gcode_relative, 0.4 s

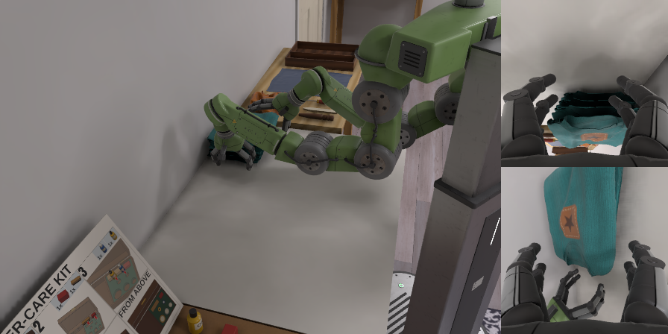R 571 199 128, 58 39 -72, -57 -44 -70, 126, tips 18 -74 146, 18 74 146, -18 74 146, -18 -74 147. L 535 348 56, 21 -27 -94, 78 62 0, 91, tips 18 56 146, 18 -51 146, -18 -52 147, -18 50 146. Base. Camera -579 984 916, 70 -43 -57, -56 -83 -5

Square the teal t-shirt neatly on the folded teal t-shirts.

T1 G91 G1 X19.8 Y-30.9 Z22.5 A-1.9 B3.0 C0.4 S126.1
T1 M100 (thumb) 0.0 2.6 -0.1
T1 M100 (index) 0.0 -4.0 0.0
T1 M100 (middle) 0.0 -2.9 -0.1
T1 M100 (ring) 0.0 2.9 -0.1
T2 G91 G1 X2.1 Y-0.8 Z-1.6 A0.0 B0.0 C0.0 S62.5
T2 M100 (thumb) 0.0 -11.2 0.1
T2 M100 (index) 0.0 14.3 0.0
T2 M100 (middle) 0.0 13.7 0.0
T2 M100 (ring) 0.0 -13.8 0.0
